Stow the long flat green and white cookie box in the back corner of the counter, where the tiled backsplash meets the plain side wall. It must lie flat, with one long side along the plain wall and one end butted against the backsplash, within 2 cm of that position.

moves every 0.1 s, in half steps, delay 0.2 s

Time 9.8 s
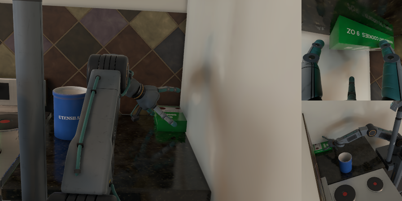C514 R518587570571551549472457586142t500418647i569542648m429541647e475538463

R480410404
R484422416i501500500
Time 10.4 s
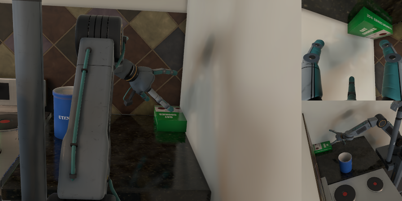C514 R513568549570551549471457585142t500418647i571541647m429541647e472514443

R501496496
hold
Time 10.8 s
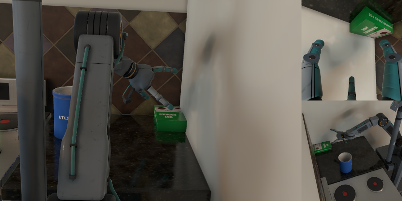C514 R513566547571551549472457586142t500418647i571541647m429541647e472511441

hold
hold
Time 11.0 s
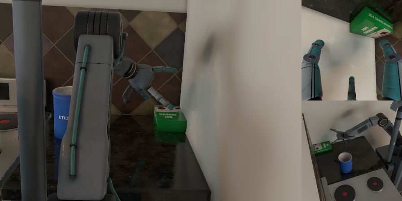C514 R513566547571551549472457586142t500418647i571541647m429541647e472511441

hold
hold
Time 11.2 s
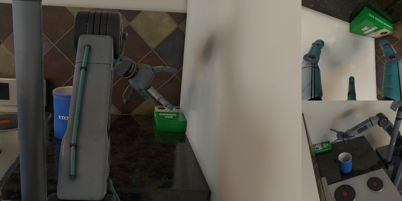C514 R513566547571551549472457586142t500418647i571541647m429541647e472511441

hold
hold
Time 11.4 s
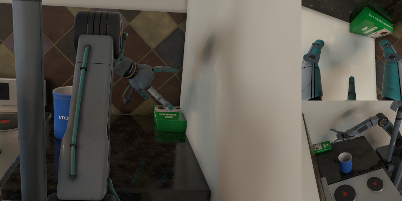C514 R513566547571551549472457586142t500418647i571541647m429541647e472511441

done
